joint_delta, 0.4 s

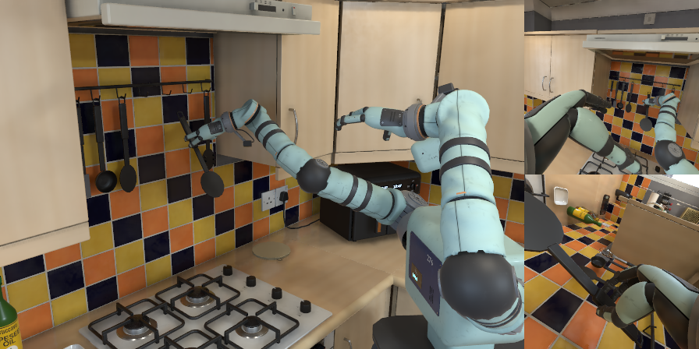R joints 118 12 90 64 107 82 34, 660 -420 1445, 65 -63 -43, 70 72 1, 16, tips 14 25 104, 25 53 104, 4 55 104. L joints 113 74 -24 118 -109 90 -99, 265 67 1559, 15 -86 -48, -96 0 -29, 81, tips 13 10 103, 18 -89 104, 3 -89 105. Torso joints 326. Camera 505 944 1707, -4 -96 -26, -100 4 0

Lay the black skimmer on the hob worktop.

R507498453529509549489485t505530485i492478490m499491496 L552516484495520505505500 T455
